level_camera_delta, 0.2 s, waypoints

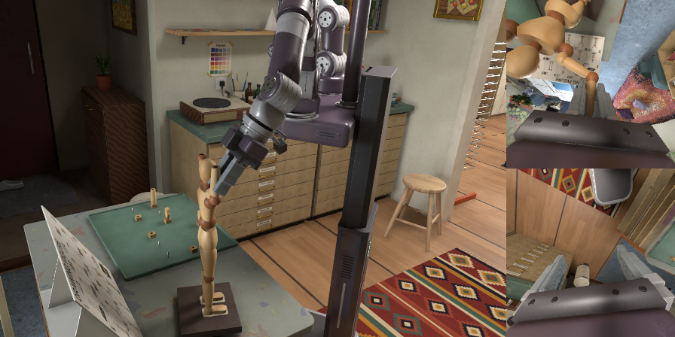R 109 440 1788, 0 100 0, -39 0 -92, 94. L -55 366 781, -52 84 -15, 41 9 -91, 20. Base. Camera 799, 2 39 92, 100 -4 0

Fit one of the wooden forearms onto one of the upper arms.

R500500500 L500501501500500500515 B500500500
